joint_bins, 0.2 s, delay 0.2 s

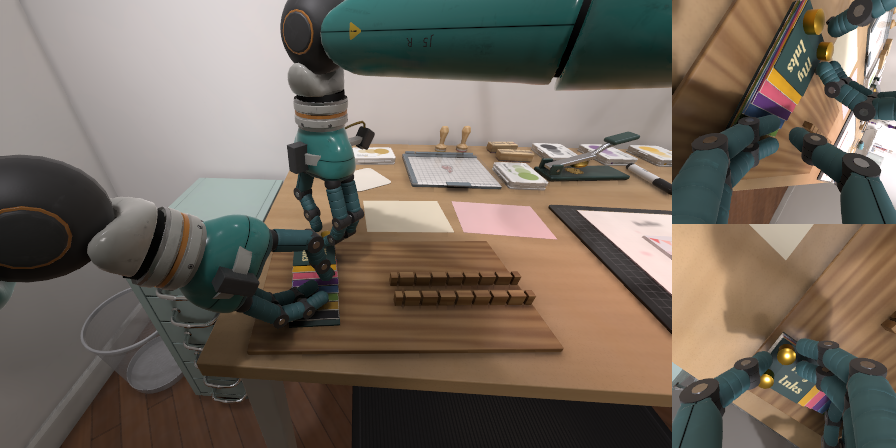R joints 79 18 -61 64 -116 89 16, 525 8 48, 0 -1 -100, -74 -67 0, 21, tips 0 -20 146, 12 19 147, -12 18 147. L joints 26 32 -34 115 -137 55 -5, 424 17 43, 38 -66 -65, 42 -50 76, 8, tips 0 13 145, 12 -12 147, -12 -12 147. Torso joints 461. Base. Head -1 35. Camera 195 -2 285, 82 -1 -57, -2 -100 0

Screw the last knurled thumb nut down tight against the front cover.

131 130 121 128 135 124 38 43 128 128 128 128 128 128 128 128 128 128 128 128 128 128 128 128 21 128 128 128 128 128 128 128 128 128 128 128 128 128 128 128
